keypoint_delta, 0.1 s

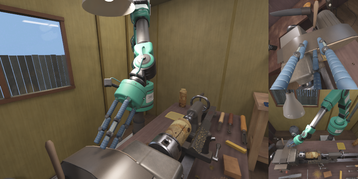R -92 239 299, -45 67 -59, -85 -12 52, 42. Camera 1434, -1 26 97, 100 3 0

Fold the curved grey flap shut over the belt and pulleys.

R501504499500499501500499501
